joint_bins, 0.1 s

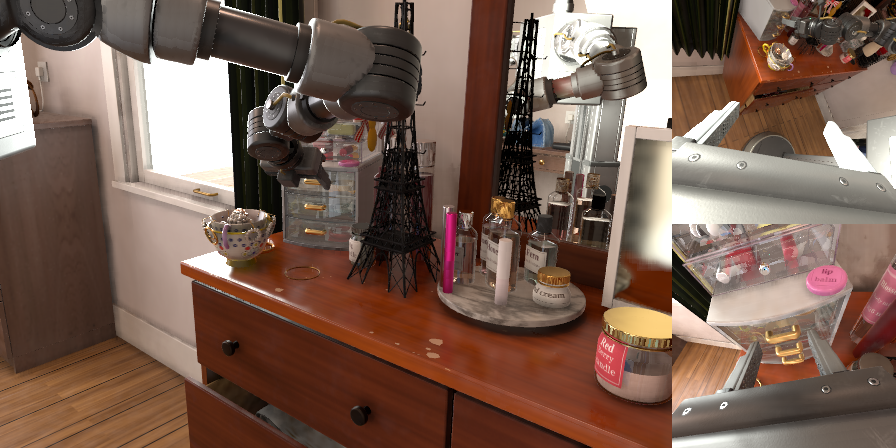R joints 16 77 -40 119 -16 -58 -75, 518 -534 952, 75 -34 -57, -42 -91 0, 60. L joints 84 33 -60 114 -66 18 -70, 464 30 1177, -9 -77 -63, -91 -19 36, 110. Torso joints 784. Camera -662 -531 1210, 96 -5 -28, -5 -100 0

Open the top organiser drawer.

128 128 128 127 127 129 128 139 128 128 128 128 128 128 128 255 128
